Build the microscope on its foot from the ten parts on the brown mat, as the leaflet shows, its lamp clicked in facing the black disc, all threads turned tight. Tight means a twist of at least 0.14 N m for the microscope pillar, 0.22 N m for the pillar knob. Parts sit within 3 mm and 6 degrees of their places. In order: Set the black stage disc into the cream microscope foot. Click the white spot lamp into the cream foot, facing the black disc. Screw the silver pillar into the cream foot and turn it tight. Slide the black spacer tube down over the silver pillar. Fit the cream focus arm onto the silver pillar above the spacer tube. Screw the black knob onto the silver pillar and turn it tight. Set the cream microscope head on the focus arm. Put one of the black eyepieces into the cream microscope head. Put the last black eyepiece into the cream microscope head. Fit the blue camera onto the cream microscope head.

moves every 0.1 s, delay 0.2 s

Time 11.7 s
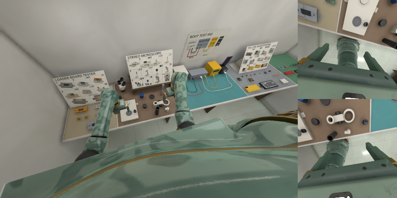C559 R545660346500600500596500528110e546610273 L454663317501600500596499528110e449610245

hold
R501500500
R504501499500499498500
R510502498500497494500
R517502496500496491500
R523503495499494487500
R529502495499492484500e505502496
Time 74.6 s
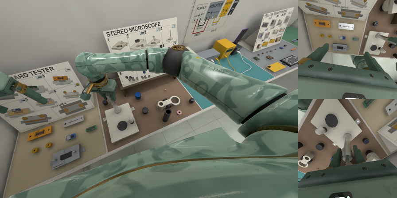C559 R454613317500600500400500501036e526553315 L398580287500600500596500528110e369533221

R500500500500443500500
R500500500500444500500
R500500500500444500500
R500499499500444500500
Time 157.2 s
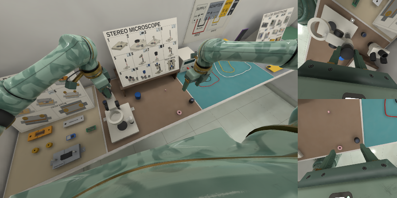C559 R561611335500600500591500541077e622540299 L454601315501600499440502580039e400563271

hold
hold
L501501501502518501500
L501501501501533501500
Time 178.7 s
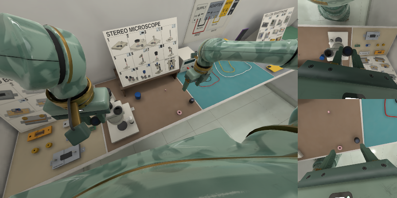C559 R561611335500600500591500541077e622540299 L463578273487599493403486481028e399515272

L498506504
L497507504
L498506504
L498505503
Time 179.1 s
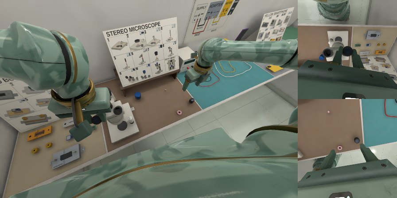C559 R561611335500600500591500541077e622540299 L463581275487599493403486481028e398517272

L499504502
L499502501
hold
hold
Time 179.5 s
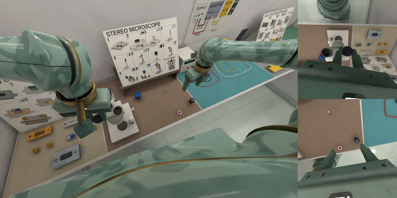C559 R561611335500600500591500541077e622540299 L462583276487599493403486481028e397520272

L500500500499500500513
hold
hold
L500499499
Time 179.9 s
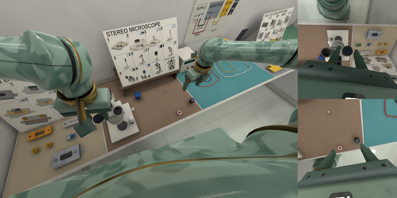C559 R561611335500600500591500541077e622540299 L462583276487599493403486481041e397520272

hold
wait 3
R507506500505491503500 L501485500
R513512500509482506471 L499470501
R514514499511478508500 L487469504501500499500
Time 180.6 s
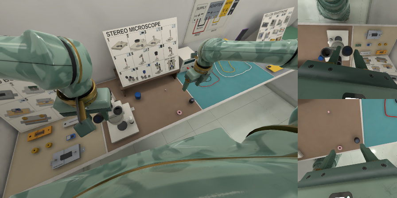C559 R561611335500600500591500541077e622540299 L462583276487599492403486481041e397520272

R512513500512475509500 L471475509502500498500
R511513500512474510500 L457488513501500497500
R511514499510474511500 L451500515501500497500
R510514498508475512500 L451511515502500498500
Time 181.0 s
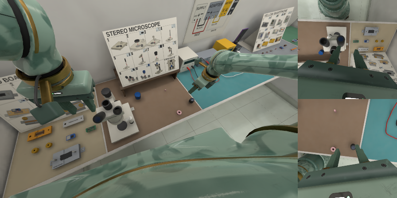C559 R567618336484598515570501571048e630542287 L453571280490599495403489480041e391513264

R510514497508474513500 L453520515502500498500
R510514497507474514500 L455528514502500497500
R509515497505475514500 L458532513502500497500
R506517497504480511500 L464533511502500498500
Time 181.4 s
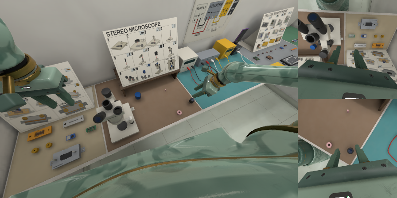C559 R572624335460590515537501593048e635541277 L432577286495600497402495480041e377524248

R503518498503485508500 L470532509502500498500
R502516499501492504500 L478527507
R501513499 L485520504
R500507499 L493511502501500500500
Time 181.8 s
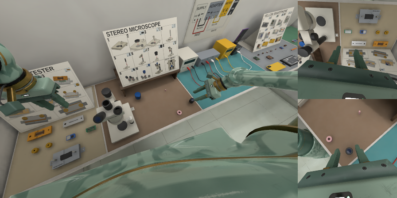C559 R575632334443582506511500599048e634543279 L418591291500600499402500480041e372537237

hold
hold
L500500500
R500501500
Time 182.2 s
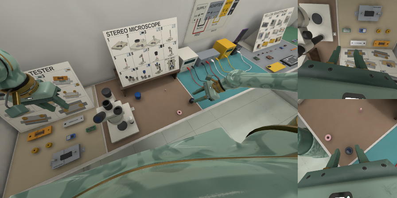C559 R575635334443582506511500599048e633544281 L415595292500600500402500480041e371540235

R500507501
R500514501
R500517500
R500516499
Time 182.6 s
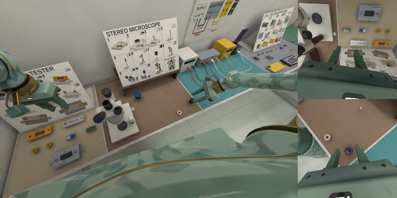C559 R575637334443582506511500599048e633545282 L415595292500600500402500480041e371540235

R500513500
R500510500
R500506499e497500505
R500503499
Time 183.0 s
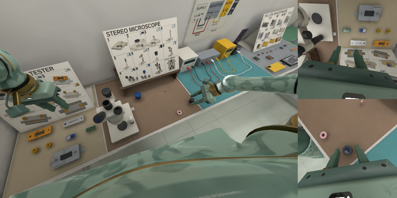C559 R575644334443582506511500599048e631548285 L415595292500600500402500480041e371540235

R501500500501500500500
hold
R500500500
R500500500500500500460
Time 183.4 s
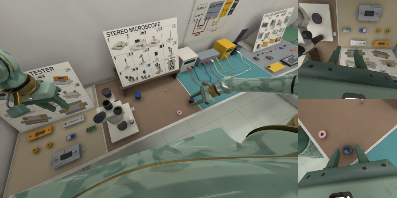C559 R575645334443582506511500599048e630548286 L415595292500600500402500480041e371540235

R500499500500500500460
R500499500500500500460
R500500499500500500490
R500500499500500500490
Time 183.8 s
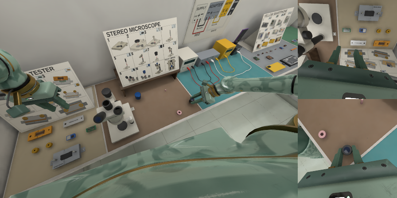C559 R575645334443582506511500599028e630548286 L415595292500600500402500480041e371540235

R500500500500500500490
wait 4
R496485497500498500500
R490469493500494499500
R478461484500486496500
R468460477500479494500
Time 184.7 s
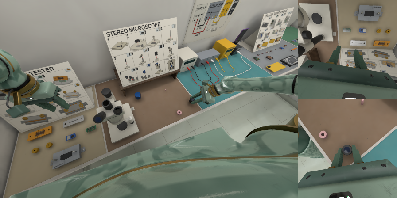C559 R574643334443582506510500600028e630547285 L415595292500600500402500480041e371540234

R462461474500474492500
R460463472501470492500
R459465471503469492500
R458466471503470492500
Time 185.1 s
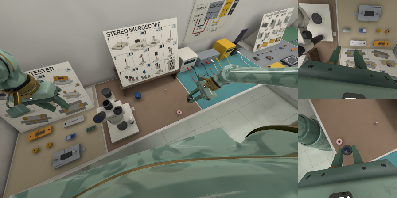C559 R562626325451587491481499598028e632543284 L415595292500600500402500480041e371540235

R457466472504470493500e474492538
R457467473505470494500e465488543
R457468473505470494500
R456469473506470495500
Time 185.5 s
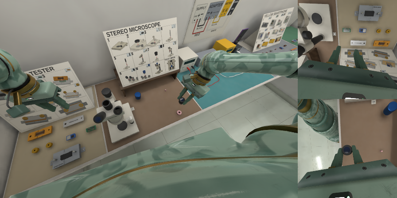C559 R546613314467592479444499583028e624541296 L415595292500600500402500480041e371540235

R456469473507471496500
R455469473507471497500
R455470474508470497500
R454471475508470498500
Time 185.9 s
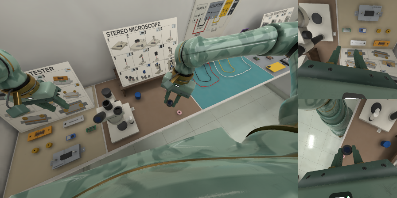C559 R524597301488597479410499545028e602533315 L415595292500600500402500480041e371540235

R453472475508471500500
R453473476508472501500
R453474477507473502500
R454476478506475502500
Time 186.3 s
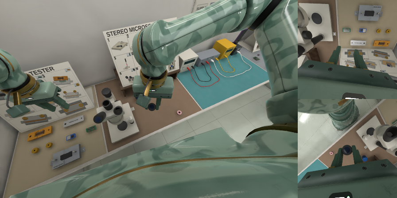C559 R504584290500599489400500500028e570520324 L415595292500600500402500480041e371540235

R459482482505482502500
R466489488503489502500
R479500497501495502500
R491508505
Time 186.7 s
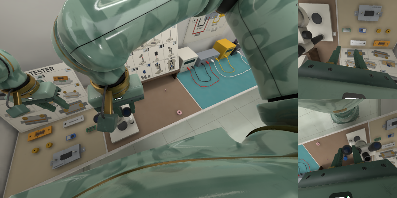C559 R485574280501600499406501465028e544512320 L415595292500600500402500480041e371540235

R497507506
R500503503
hold
hold
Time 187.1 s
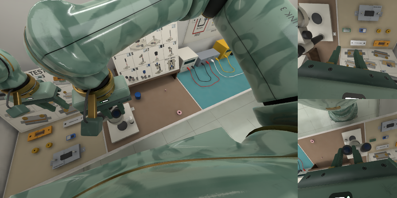C559 R478576280500600500408500460028e539514319 L415595292500600500402500480041e371540234

R500500500
hold
R500500499500499500500
hold
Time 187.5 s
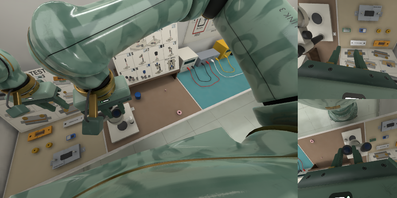C559 R478576281499600500408500461028e539514319 L415595292500600500402500480041e371540235

R500499500500500500500
R500501501
R500502501
R499503502
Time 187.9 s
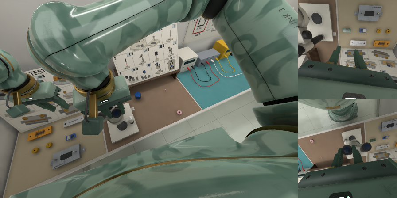C559 R478576281500600500408500460028e539514319 L415595292500600500402500480041e371540235

R499504502
R499505503
R499505503
R499506504
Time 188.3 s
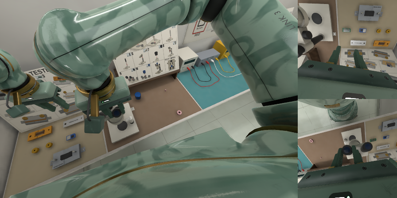C559 R478578282500600500408500460028e539516320 L415595292500600500402500480041e371540235

R498507504
R498506504
R499505503
R499504502
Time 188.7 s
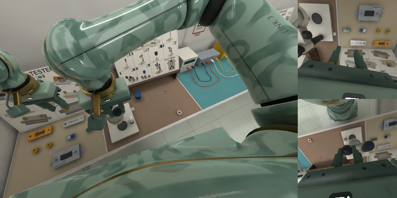C559 R477581284500600500408500460028e539518320 L415595292500600500402500480041e371540235

R499502501
R500501500
hold
hold
R500500500500500500513
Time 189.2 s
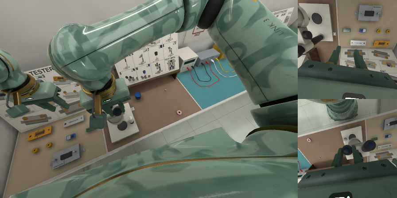C559 R477582285500600500408500460028e539520321 L415595292500600500402500480041e371540235

hold
hold
hold
R501499499
hold
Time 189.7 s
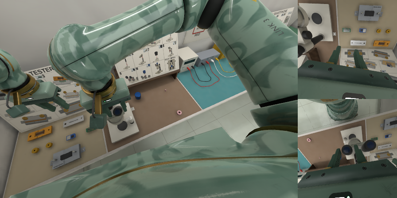C559 R477583285500600500408500460041e539520321 L415595292500600500402500480041e371540235

hold
R500484500499501500500
R500470502499503499500
R502474511499510499500
R504486521498518499519
R506499529497527499500
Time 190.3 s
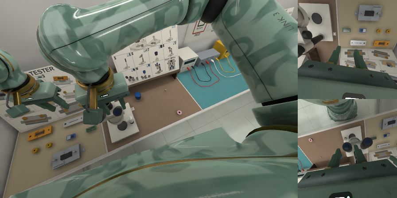C559 R477576285500600499407500462041e540515320 L415595292500600500402500480041e371540235

R506510532496534500500
R505515530496536500500
R505517529496536500500
R504519528496536501500 L500499499
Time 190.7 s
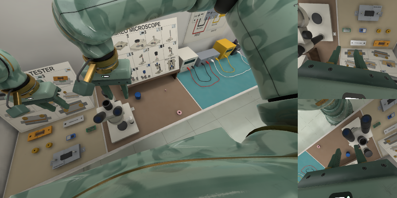C559 R479575297500600495400500501041e548513321 L415595292500600500402500480041e371540234

R504521528496537502500
R504522527497537503500
R504522526498536503500
R503523527498536503500
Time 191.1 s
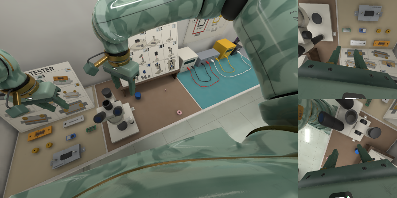C559 R480583310494599489416501555060e555517323 L415595292500600500402500480041e371540234

R503525526498537504500e511508502
R503525526499537504500e510505501
R503525525499536504500
R503527524500536505500
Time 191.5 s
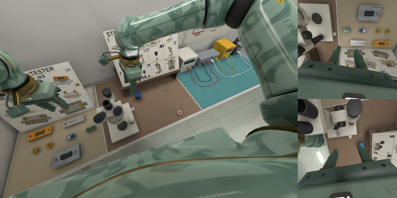C559 R482594322483598492459500591060e561522325 L415595292500600500402500480041e371540234

R503528523501536505500
R503528522501537505500
R503530520502537504500
R503531518502536504500
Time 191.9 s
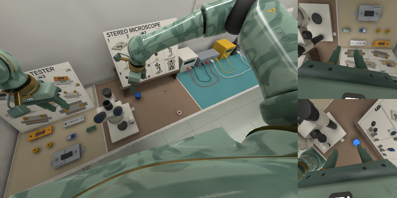C559 R483607333475597503513500599060e563526326 L415596292500600500402500480041e371540235

R503533516503535504500
R502534512503529503500
R501533507502521502500
R501526502501511501500
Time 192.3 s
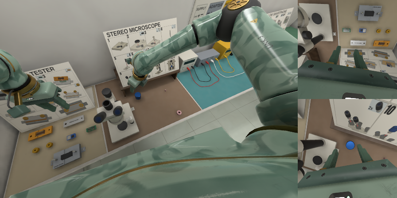C559 R484621342475595520564500577060e559531326 L415596292500600500402500480041e371540235

R500518500501503500500e499520500
R500509499e502514500
hold
R500499500
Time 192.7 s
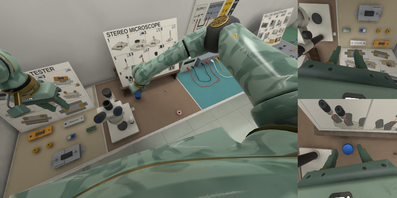C559 R484633344478594526578500563060e556540326 L415595292500600500402500480041e371540235

hold
R500501500
R500509499
R499517499
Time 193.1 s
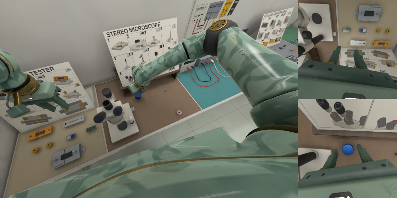C559 R484633344479594526578500563060e556542326 L415595292500600500402500480041e371540235

R499520499
R500519500
R501515500
R501511499
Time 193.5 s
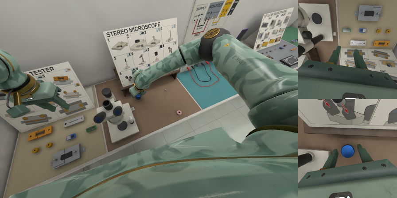C559 R484641344479594526578500563060e555546325 L415595292500600500402500480041e371540235

R500507499
R500504500
hold
hold
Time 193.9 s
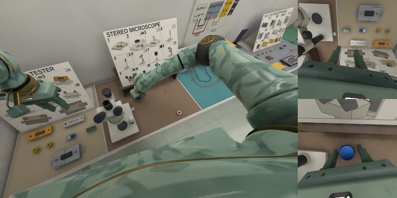C559 R484645344479594526578500563060e554551325 L415595292500600500402500480041e371540235

R500500499500500500460
R500500499500500500460
R500499500500500500460
R500499500500500500490
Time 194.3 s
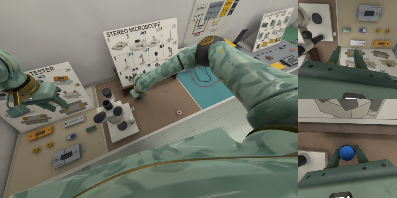C559 R484646344478594526578500563041e554551325 L415595292500600500402500480041e371540235

R500499500500500500490
R500499499500500500490
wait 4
R500483499
R499466497
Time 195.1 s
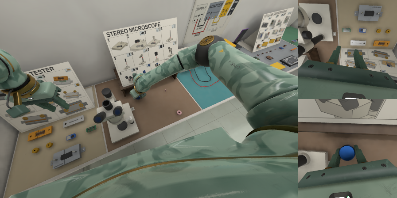C559 R484646344479594526578500563041e554551325 L415595292500600500402500480041e371540235

R497455492e504466504
R494449486e501461503
R492448482e499461500
R491449479
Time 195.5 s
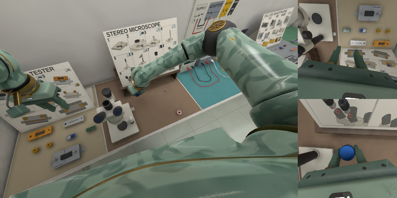C559 R483630341478594527578500563041e556542326 L415595292500600500402500480041e371540234

R490450476
R489452473
R488453472
R487453471
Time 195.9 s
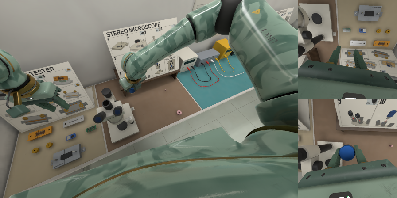C559 R479609332478594527578500563041e555525325 L415595292500600500402500480041e371540235

R486454470
R486455468500501500500
R486457467
R485459466
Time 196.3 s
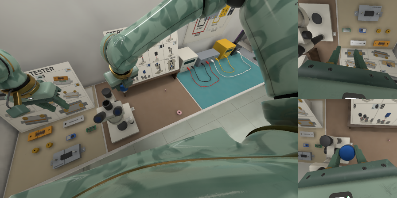C559 R473588319479594527578500563041e551510321 L415595292500600500402500480041e371540235

R484462464
R484467464
R487482469
R490498476
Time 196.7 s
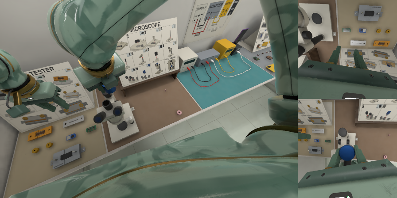C559 R467571303479594527578500562041e544496312 L415595292500600500402500480041e371540235

R494509487
R498512497
R501508500
R501503500
